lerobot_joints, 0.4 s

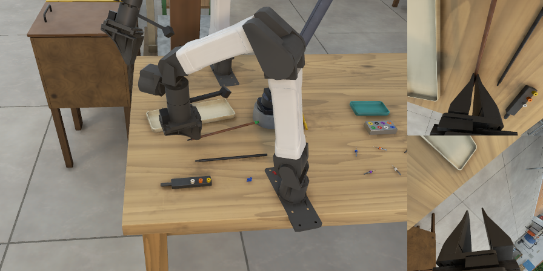R joints 17 3 95 55 81 49, 393 -140 165, 37 27 -89, 42 81 42, 28. L joints 41 14 109 58 83 45, 245 75 37, -9 -7 -99, -7 99 -7, 6. Camera 452 842 708, -21 -73 -64, -97 25 4
{"right_j1.pos": 16.7, "right_j2.pos": 3.5, "right_j3.pos": 95.1, "right_j4.pos": 55.5, "right_j5.pos": 81.5, "right_j6.pos": 48.6, "right_grip.pos": 37, "left_j1.pos": 40.7, "left_j2.pos": 14.4, "left_j3.pos": 109.0, "left_j4.pos": 57.8, "left_j5.pos": 83.4, "left_j6.pos": 44.8, "left_grip.pos": 8}

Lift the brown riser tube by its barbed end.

{"right_j1.pos": 22.8, "right_j2.pos": -3.0, "right_j3.pos": 102.5, "right_j4.pos": 45.5, "right_j5.pos": 79.7, "right_j6.pos": 63.9, "right_grip.pos": 37, "left_j1.pos": 17.1, "left_j2.pos": 7.9, "left_j3.pos": 110.2, "left_j4.pos": 58.0, "left_j5.pos": 63.1, "left_j6.pos": 41.3, "left_grip.pos": 0}
